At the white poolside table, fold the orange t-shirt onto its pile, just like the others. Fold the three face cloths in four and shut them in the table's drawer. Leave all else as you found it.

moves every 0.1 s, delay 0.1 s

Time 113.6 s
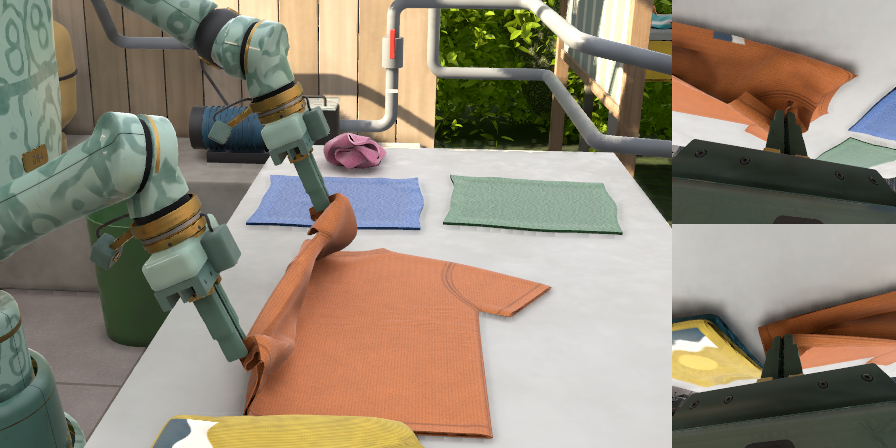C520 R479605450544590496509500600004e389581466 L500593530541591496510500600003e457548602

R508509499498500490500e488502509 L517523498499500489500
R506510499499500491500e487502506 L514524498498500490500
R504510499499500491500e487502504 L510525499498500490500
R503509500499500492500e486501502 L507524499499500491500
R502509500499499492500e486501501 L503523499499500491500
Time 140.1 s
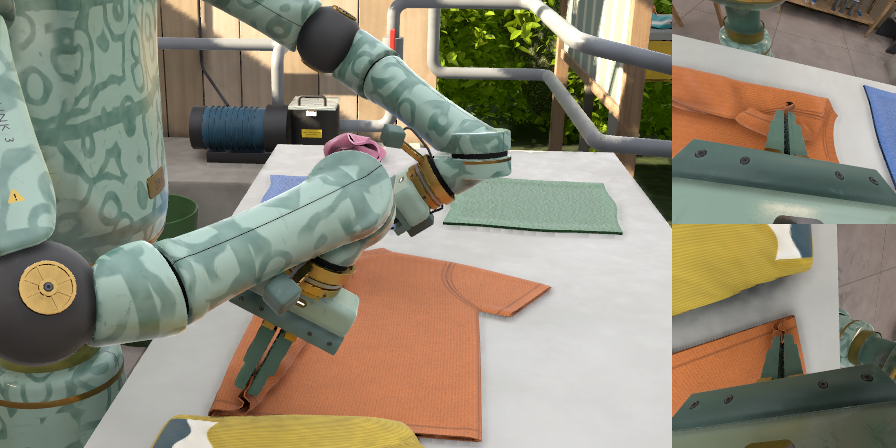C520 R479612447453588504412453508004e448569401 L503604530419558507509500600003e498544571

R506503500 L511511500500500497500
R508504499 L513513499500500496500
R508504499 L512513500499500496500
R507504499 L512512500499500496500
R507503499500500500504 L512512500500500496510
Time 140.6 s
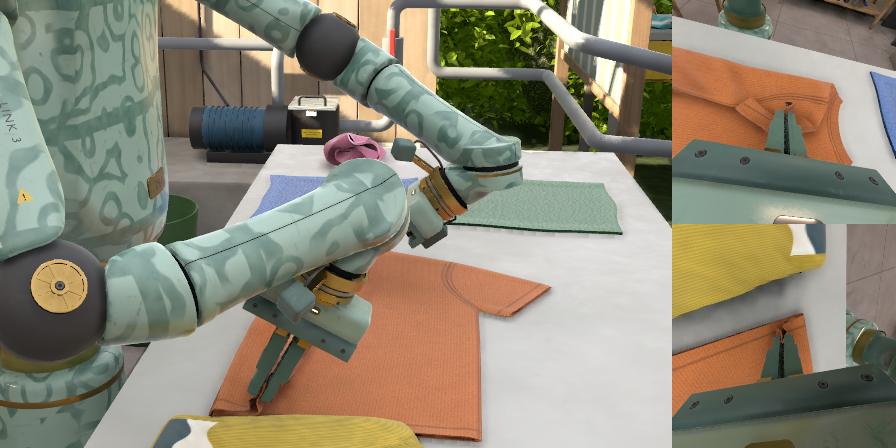C520 R483614447453588504412453508004e449569403 L508609530421561507509500600003e498546566

R505501500 L508508500500500497509
R503500500500500500506 L503503499500500498510
L501501500
R501499500500500499506 L500500500500500500519
L500500500
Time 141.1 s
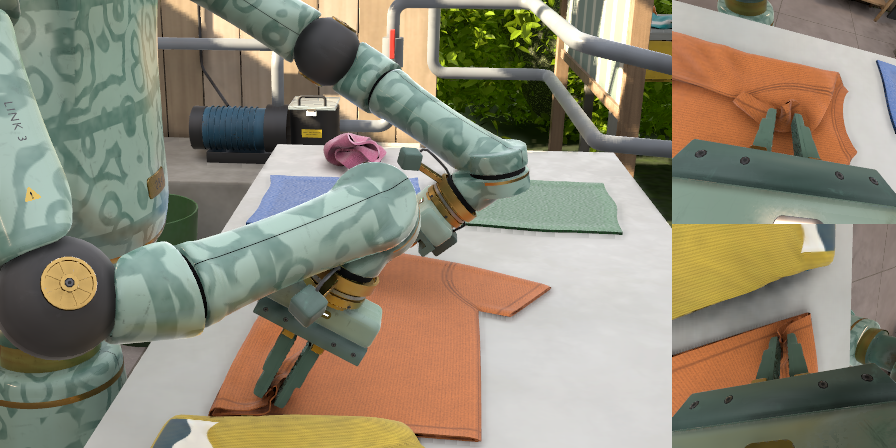C520 R485614447453588504412453508018e451569404 L512612530424564507509500600034e498547562

R502499500 L501500500500500499500
R509498499499500497500 L504497500500500496500
R516497498499500493500 L507493500499500492505
R520497498499500490500 L509491499499500490500
R520496498499500490506 L509490499499500490500
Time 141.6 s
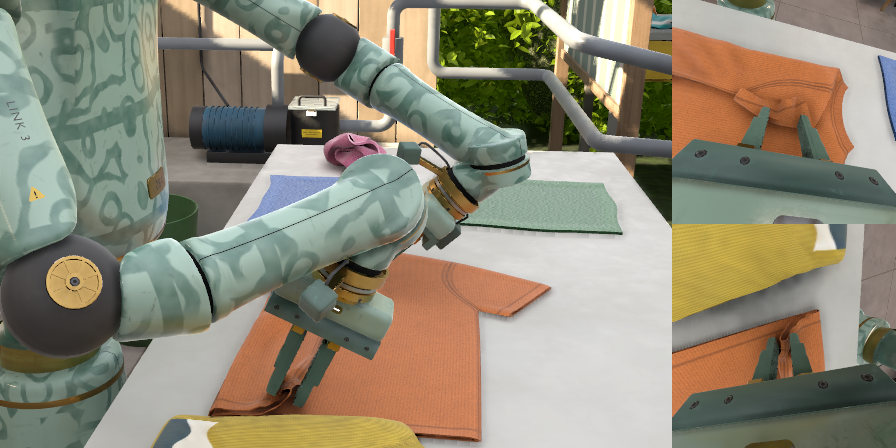C520 R490614446459591503409459508018e452569404 L514611530429570506509500600040e498546565

R520490498499500490500e505498498 L509486498499500488500
R521482498499500488510 L510482498498500486500
R521478498499500488500 L509479498498500484500
R520478498499500488506 L509479498498500484500
R521478498498500488500 L509480498498500485500e497494519
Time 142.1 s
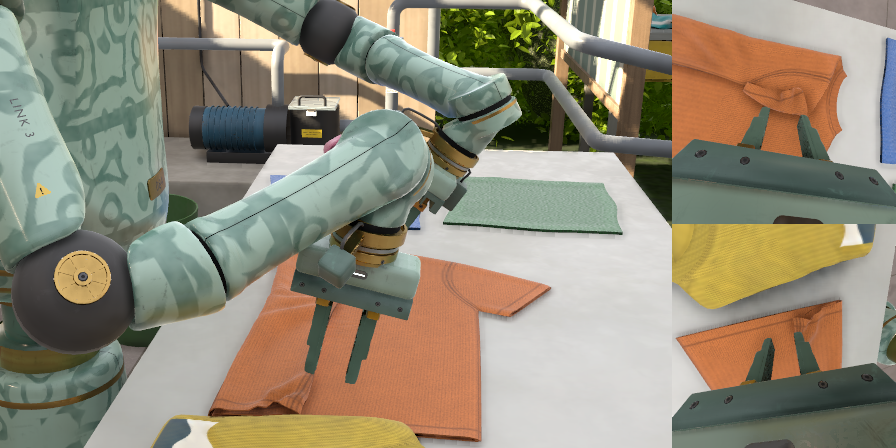C520 R501606445479598502403479509035e454568404 L519602529448585505509500600040e498542577

R519480498499500489500 L509482498498499486500e497496515
R512487498499500493500 L506488499499499491500
R504495499
hold
hold
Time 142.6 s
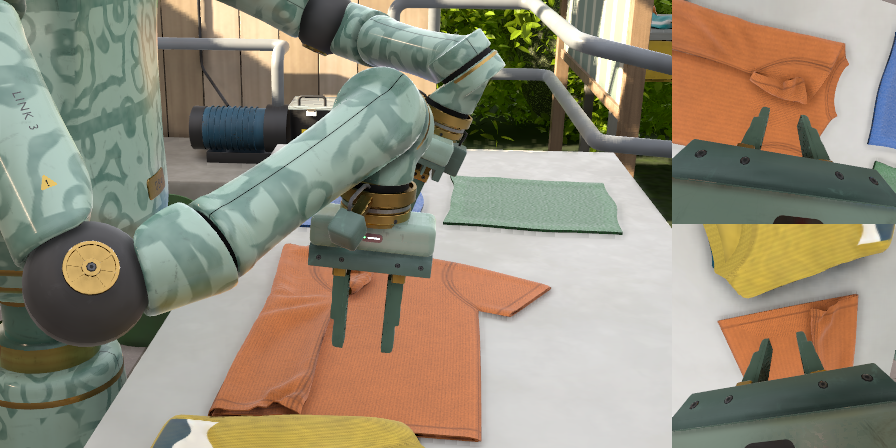C520 R508600444492600500401492509035e457566403 L522596528463593503508500600040e497539584

R500500501 L499500501 B500500499
R501500503 L498500503 B500500497
R502500505500499500500 L498500505500499500500 B500500494
R503499506500498500500 L498499508500498500500 B500500491
R505499508500497500500 L497499510500497500500 B500500487
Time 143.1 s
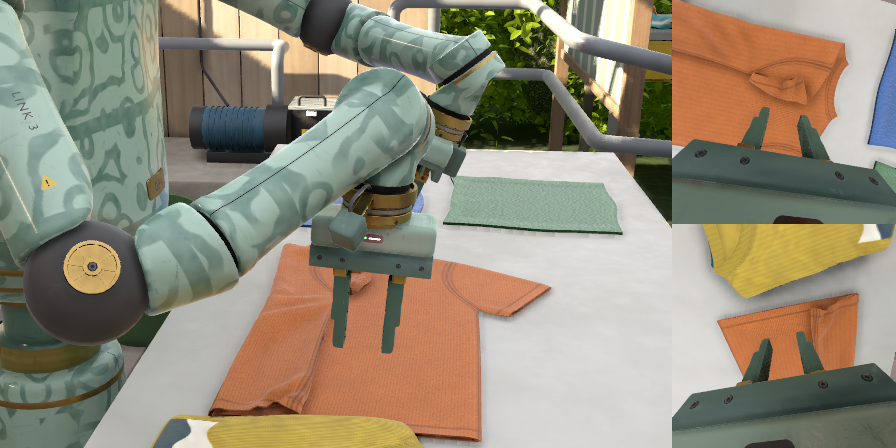C520 R508600445491600500401491509035e457566404 L522596528463593503509500600040e498539584

R506499511500496500500 L496500512500497500500 B500500484
R506500512500496500500 L496500514500497500500 B500500482
R507500513500496500500 L495499515500496500500 B500500481
R507500514500496500500 L495499516500495500500 B500500479
R508499515500496500500 L495500517501495500500 B500500478
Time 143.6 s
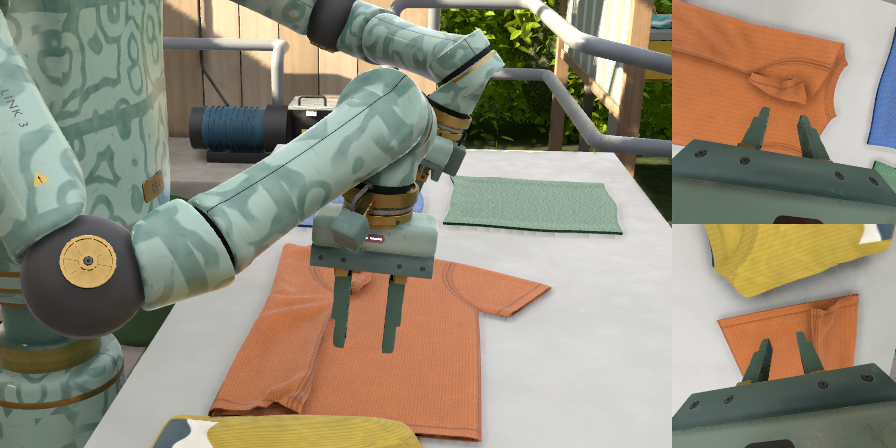C520 R508600445491600500401491508035e456565405 L521596529463593503509500600040e500539586

R508499516501495500500 L494500517501495500500 B500500477
R508499515501495499500 L494499517500496500500 B500500477
R507500515500496499500 L495499517500496500500 B500500477
R507500514500496500500 L495500516500496501500 B500500479
R507499513500496500500 L495500515500496501500 B500500481
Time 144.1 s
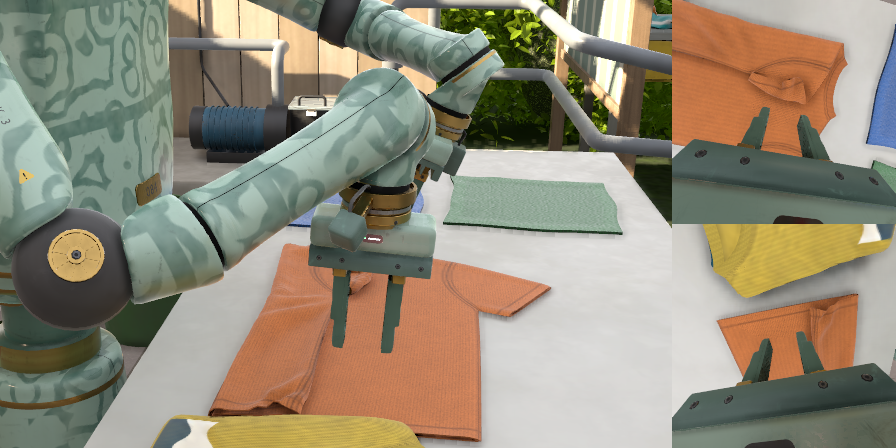C520 R508600445491600501401491509035e453565408 L522596528463593503509500600040e503537588

R507499512500496500500 L496499514500496500500 B500500482
R506499510500497500500e508497505 L497499512500497500500 B500500484
R504500508500498500500e506497504 L497500509500498500500 B500500487
R503500506500498500500 L497500507500498500500 B500500490
R502500504 L498499505 B500500493
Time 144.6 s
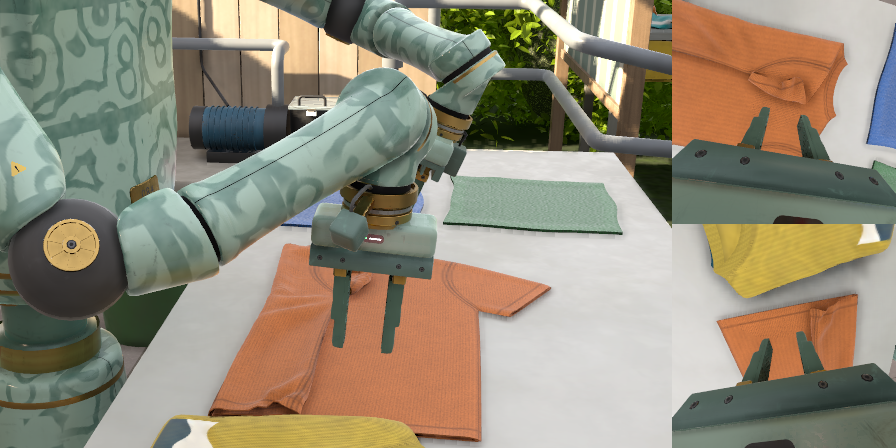C520 R508600445491600501401491509035e452564410 L522596528463593503509500600040e506536589

hold
R500499501
hold
hold
R503500499 L505499499499504499500
R506500498 L511499498498509498500
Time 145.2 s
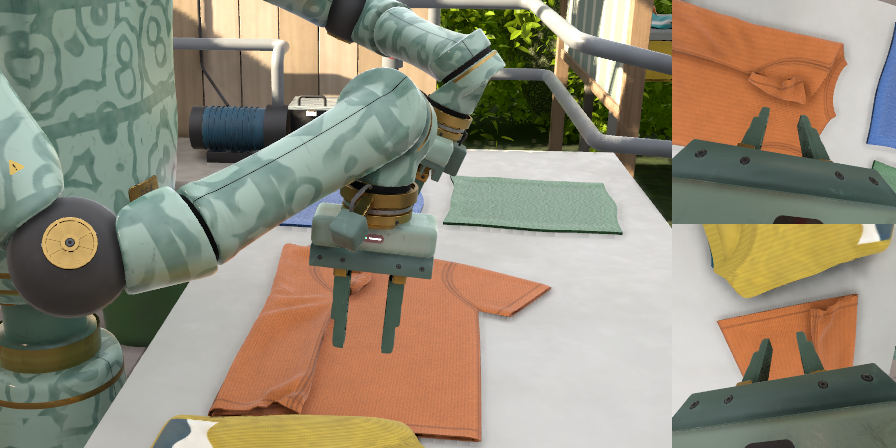C520 R508600445491600501401491509035e452563410 L522596528463593503509500600040e506536589

R508499497500500499500 L514499498498512498500
R508499497 L515499498497513498500
R508500497e502501507 L516499498497513498500
R509501497500500499500e502502509 L516499497497514497500
R509501497 L518499497497515497500
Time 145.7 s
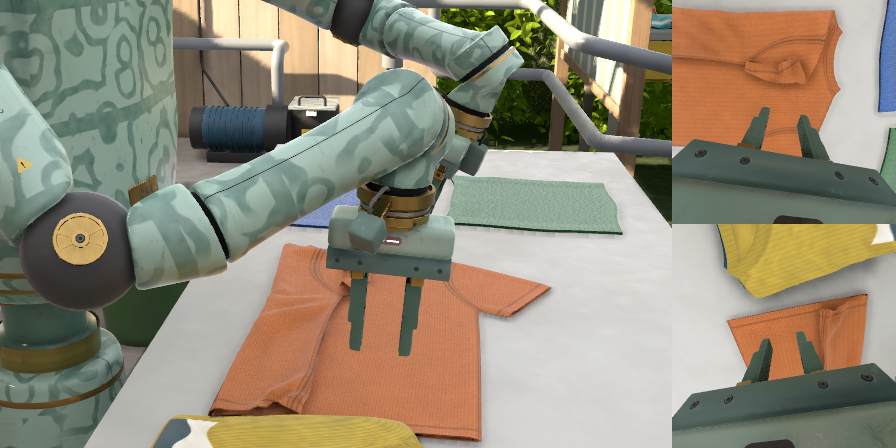C520 R512600443492600501401492509035e454563412 L530596527467594507531504595040e508536585

R510501497500500499500 L519499497497515497500
R511500497 L519500497497516497500
R511501497499500499503 L519501497497516497503
R510502496499500498500e503501510 L520501497496516497500
R510503496e502503513 L521501497496517496500
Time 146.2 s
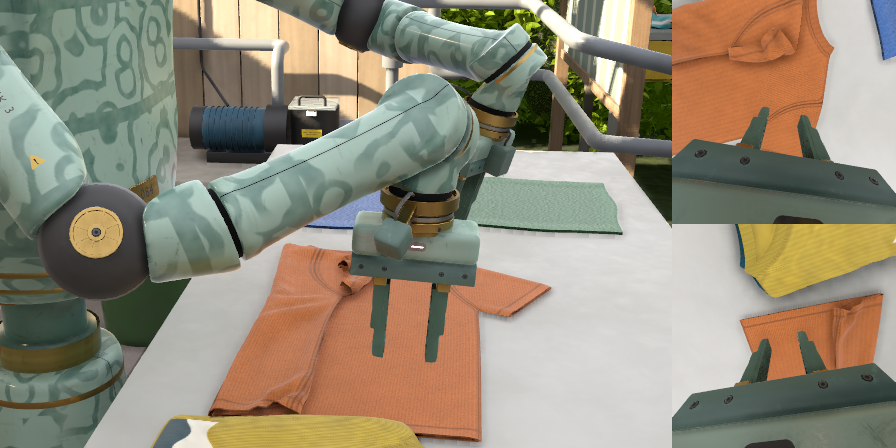C520 R518601442494600500401494509038e456562416 L540596526474596510558507581043e510537579

R511503496500500499500e503502512 L520502497496517496500
R511503497500500499500e505500511 L520502497496517496500
R511504497 L521503497496518497500
R511504497500500498500 L520505497497518497500
R510505496 L520506497497517496500
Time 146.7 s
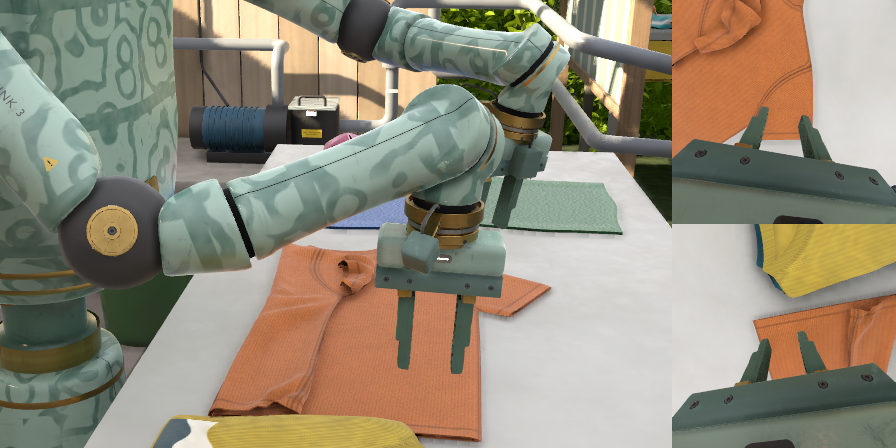C520 R524603440495600501401495509038e458563422 L551597524483598509581509558043e511540574

R509506497 L519507497496517496500
R509507497499500499500e503500513 L519508497496517497500
R508508498499500498500e502501515 L517509497496516497500
R506509498e501501513 L516510498496516496500
R505508498e501500511 L515511498497516496500
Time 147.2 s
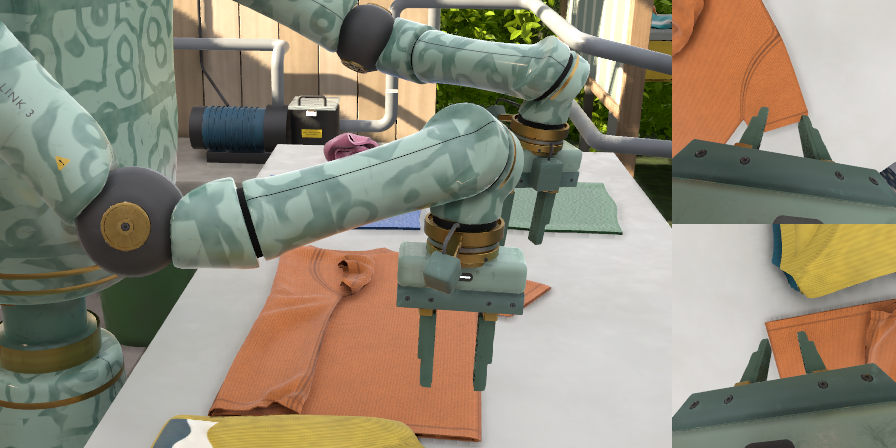C520 R529607438498600500400498509038e460562428 L561601523491599507595507530043e511543568

R505508499500500499500 L512513498497515497500
R504509499 L510513498497514497500
R503509500500500499500 L508514499497514497500
R502508500500500499503 L506514499497513497500
R502507499500500499500 L504513499497512497500
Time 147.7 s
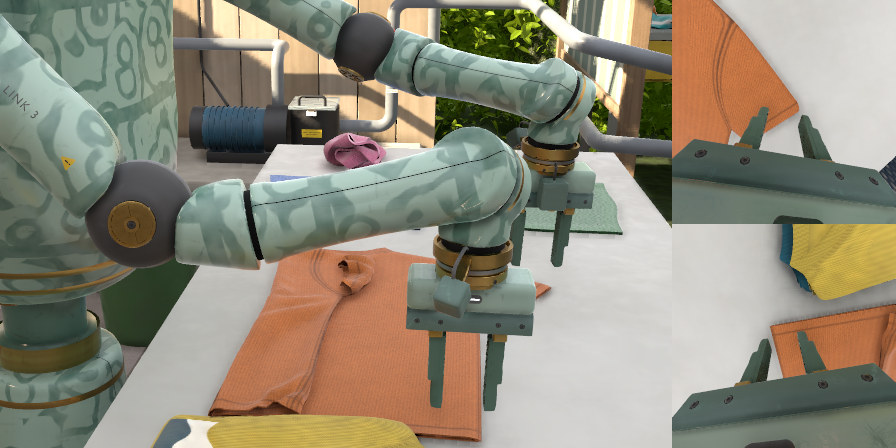C520 R532612438499600500400499509038e461562432 L567609522497600503600502503043e511545564

R501506499 L502511499497510498500
R500504500499500499500 L501507500498506499500
hold
hold
L499499500
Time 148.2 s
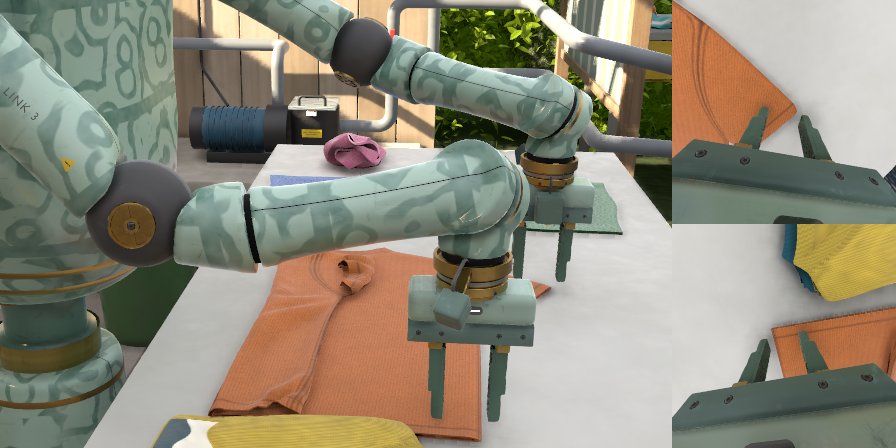C520 R532614438500600500400500509041e460562433 L569613522500600500600500491043e510547564

hold
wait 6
R500503500 L499502500
R500506500 L500505500
R500507500 L500507501
R501507500 L500507501
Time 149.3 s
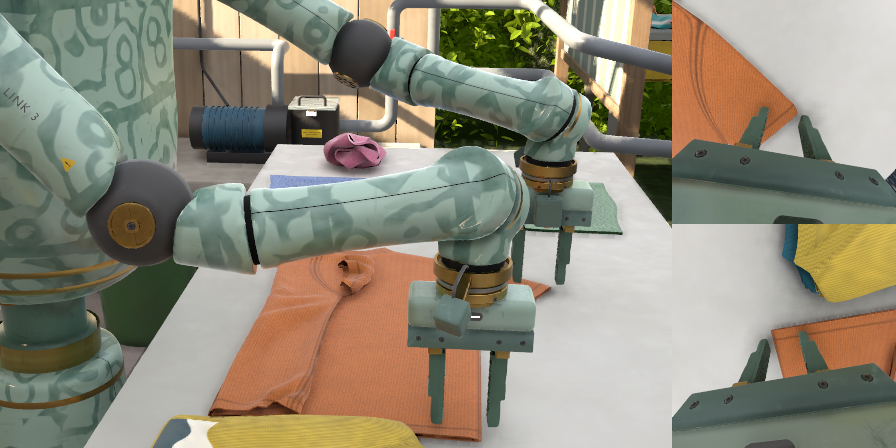C520 R532616437500600500400500509041e460562434 L568614522500600500600500491043e509547563

R500507500 L500508501
R500506500 L500507500
R500504500 L499504500
hold
hold
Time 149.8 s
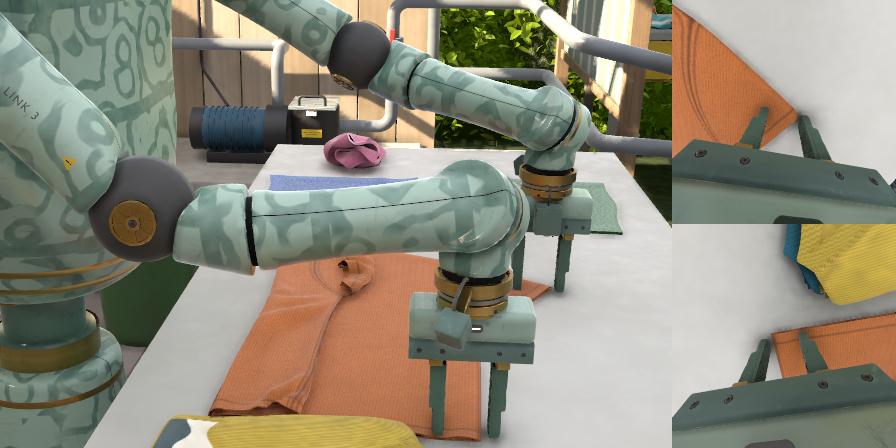C520 R533618437500600500400500509041e461562435 L569617522500600500600500491043e509548562

hold
R498502500500500500493 L498503500500500500495
R497502501500500500487 L496503500500500500488
R497502500 L495502501
R497502500500500499490 L496502501500500499490
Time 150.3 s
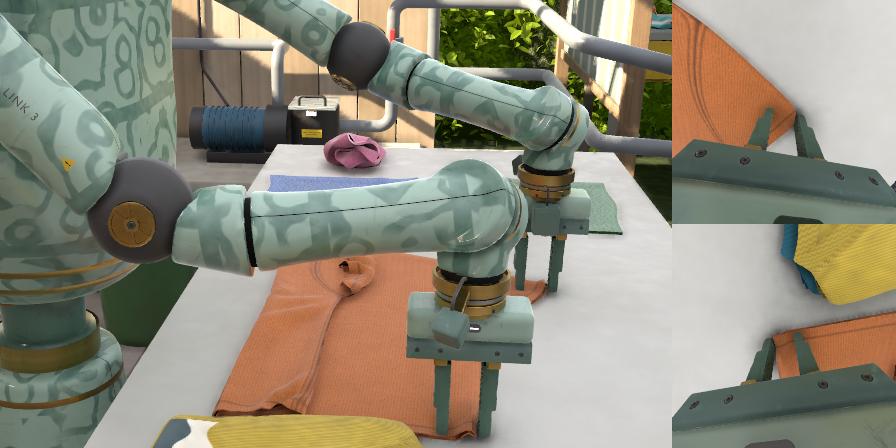C520 R532618438500600500400500509028e460562435 L568617522500600500600500491030e509548563

R495502500 L495502501500500500490
R495502501500500500497 L496502501500500500495
R496502501 L495502501
R496502500500500500494 L496502501500500500494
R495502500 L495501501
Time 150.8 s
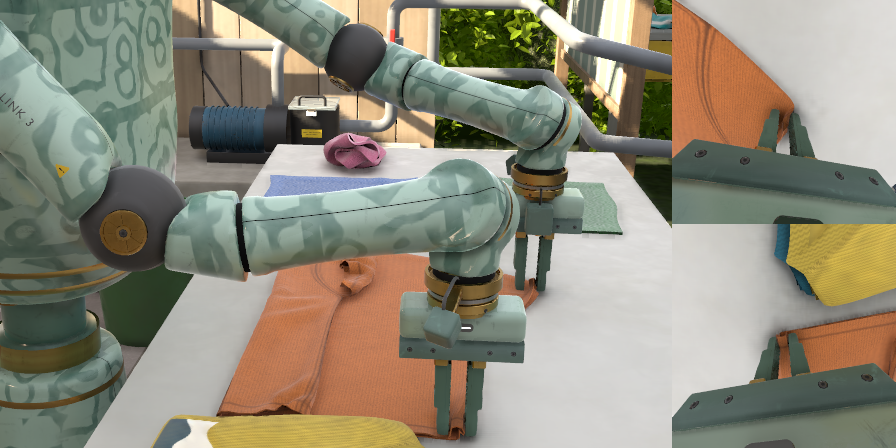C520 R530618438500600500400500509009e459564435 L566617522500600499600500491009e508549565

R495502500501500500497 L495501501501500500496
R496502500 L495501501
R496502500 L496501501500500500500
L497501500
hold
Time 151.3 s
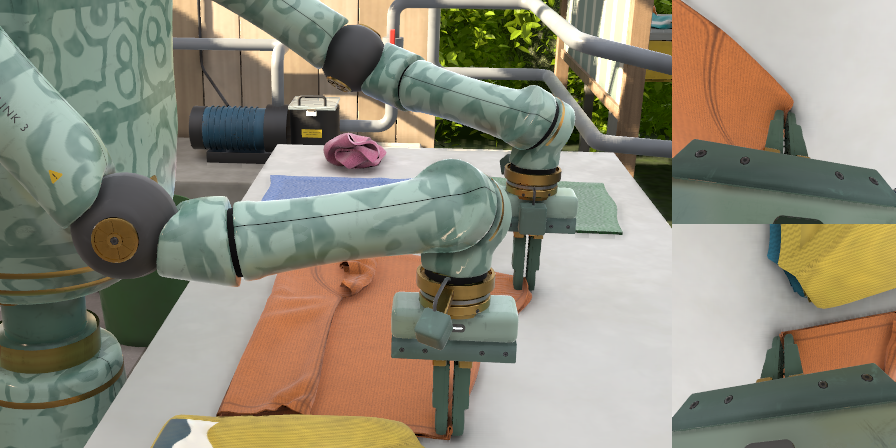C520 R529618438500600500400500509004e457566434 L564617523500600500600500491004e507550567

R498502500500500500496 L499501500500500500508
L499501500500500500490
hold
hold
hold
R499500500 L499492501
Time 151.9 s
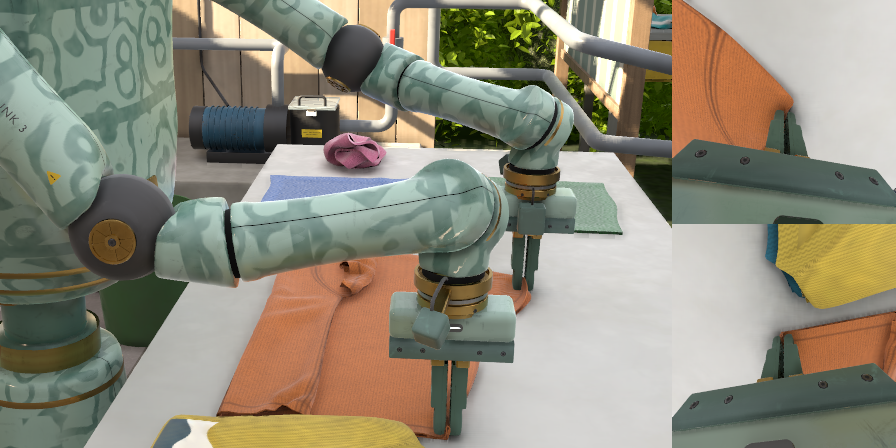C520 R528618438501600500400501509003e456566434 L564617522500600500600500491003e507550567

R499497500 L498483501
R498495500 L496477501
R497494500 L493476501
R497493500 L490475501
R497493500 L488475501
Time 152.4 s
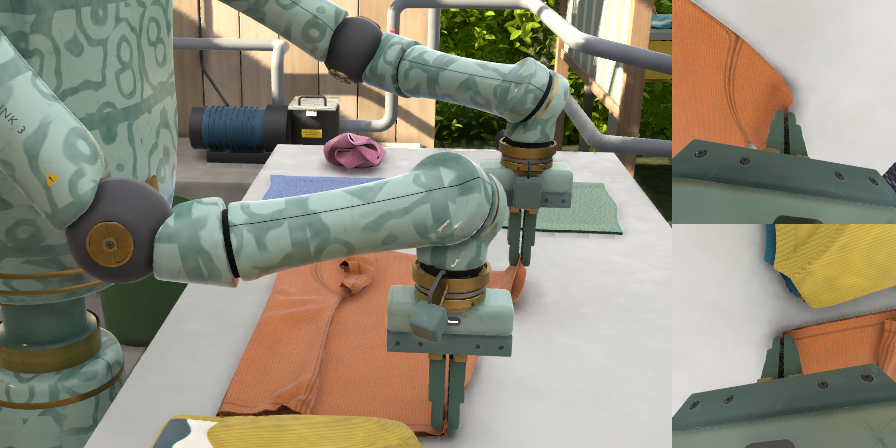C520 R527616438500600500400500509003e456566434 L561607523500600500600499491003e507548572

R496493500499500499500e496502493 L484475501
R494493501499500498500 L481475501
R493493501500500496500 L477476502500500500500
R492493501500500495500 L474477503500500499500
R492493500499500494500 L471479503500500498500
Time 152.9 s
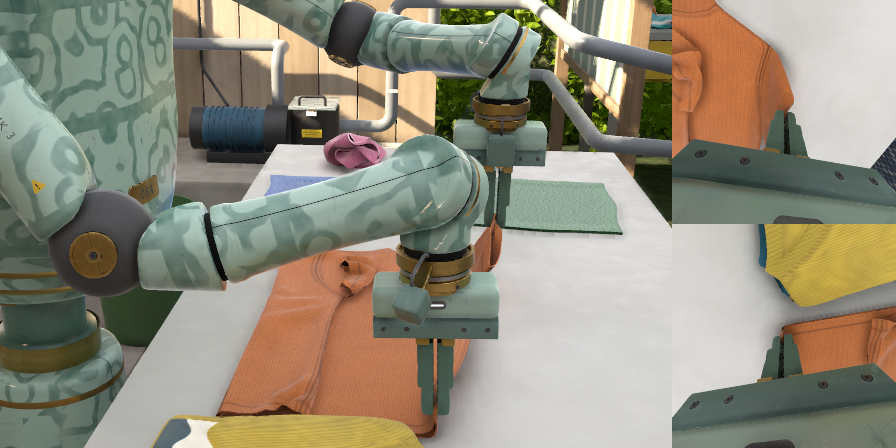C520 R525613438505600500401505509003e452568431 L552594524501600500600499491003e507543580

R491494501499500494500 L469481503500500497500
R491495501499500494500 L466485503500500496500
R490496501499500494500 L464488503499500496500e490497519
R490497501499500494500 L463492503499500495500
R490497501500500494500 L463495503500500495500
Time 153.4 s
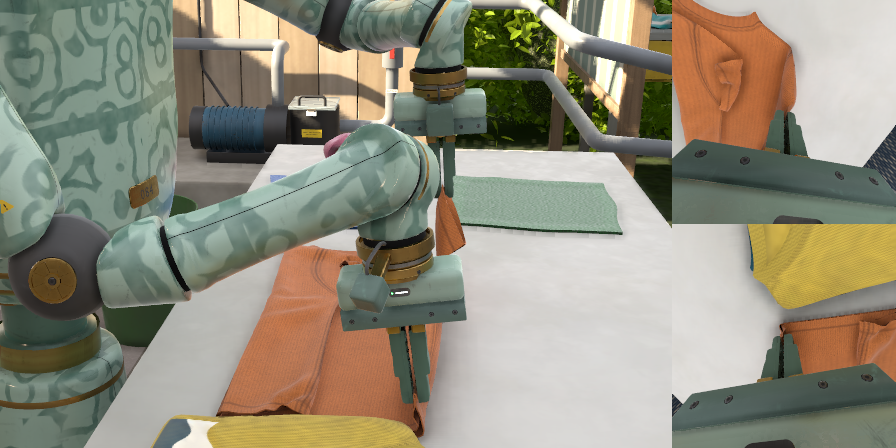C520 R520610439516599498402516509003e444574431 L534586525509600499599491491003e503539592

R490498501500500494500 L463499503500500496500
R490500501499500493500 L464502503499500496500
R490501501499500493500 L465506503499500495500
R490501501499500494500 L467509503499500495500
R491502500499500494500 L470512502500500496500
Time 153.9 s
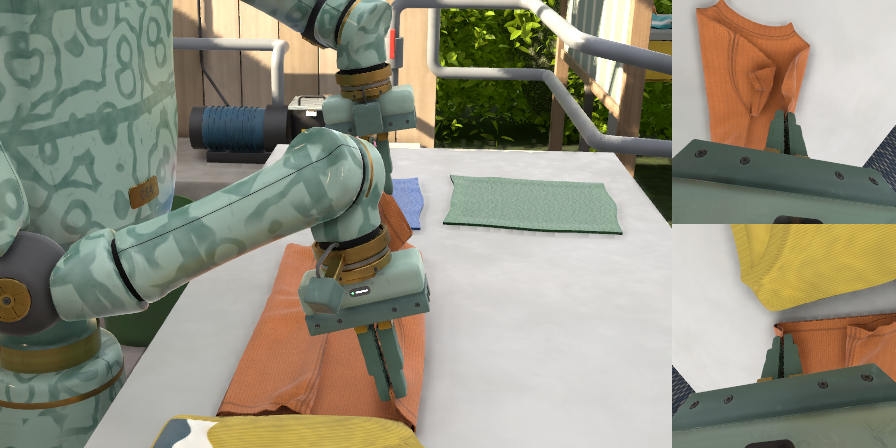C520 R515609439528596498404528509003e433579433 L516587527518598498598482491003e497539599

R493503500499500494500 L473515502500500496500
R494503501499500495500 L476517502499500495500
R494504501499500495500 L479519502499500495500
R495504501499500494500 L482521502500500496500
R496504500500500494500 L486521501500500496500
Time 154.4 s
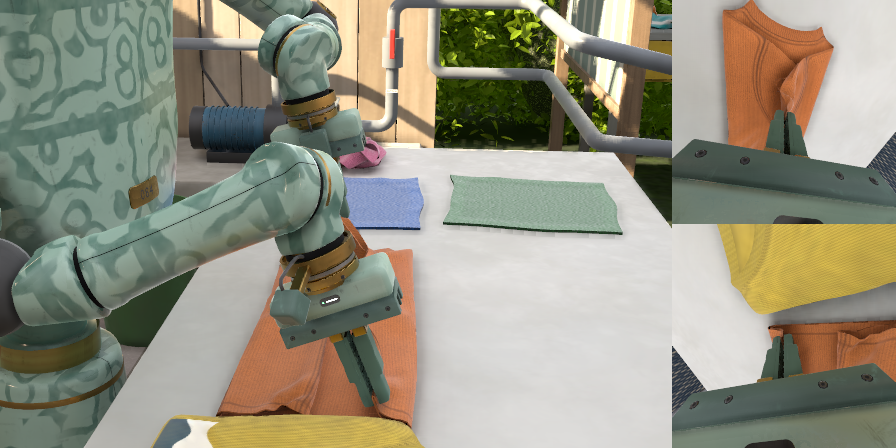C520 R511611439537593496408537509003e424581436 L503597528526596498596474492003e490545601

R497505500500500495500 L489521500499500496500
R498505501499500495500 L492521500499500496500
R498505501499500495500 L495521501500500496500
R499505500500500496500 L497519501500500497500
R499503500500500497500 L498512500
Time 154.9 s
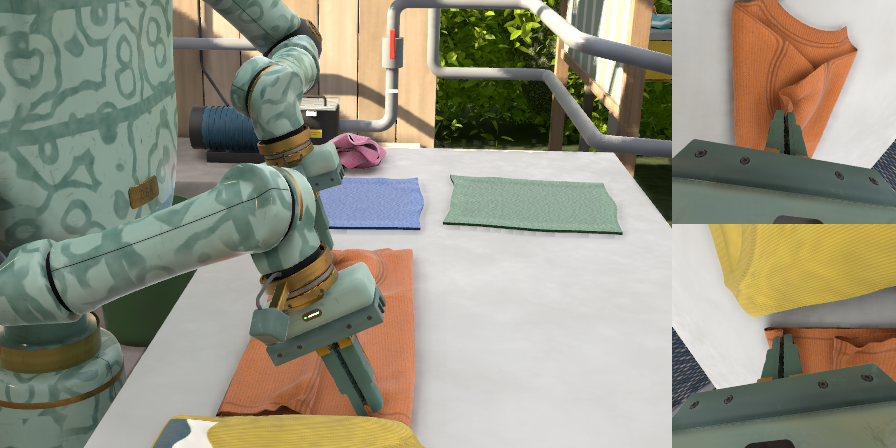C520 R510614440545589496411546508003e416582440 L498608528533594497594467492003e484551602

Re498500497
hold
L500499500500500499500
hold
hold
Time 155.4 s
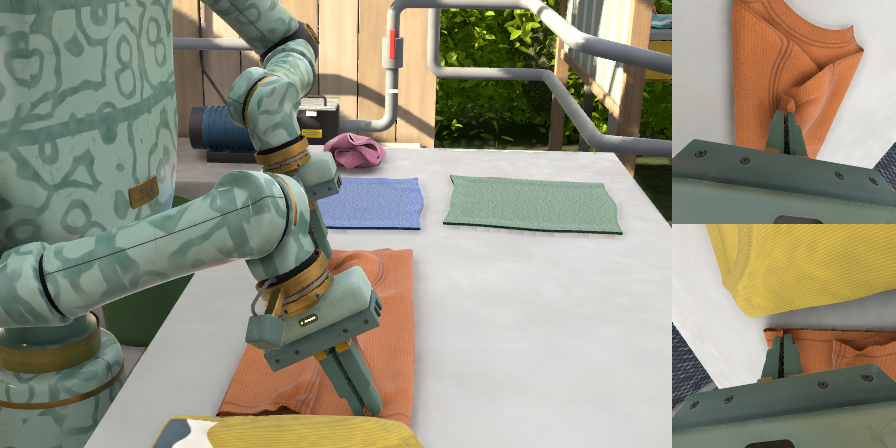C520 R510614440547588496412547508003e414583440 L498610528534594497593466491003e482552602

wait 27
R497500500 L497501500
R494501500 L495502500
R492501500 L494502501
R492501501 L494502501
R493501501 L495502500
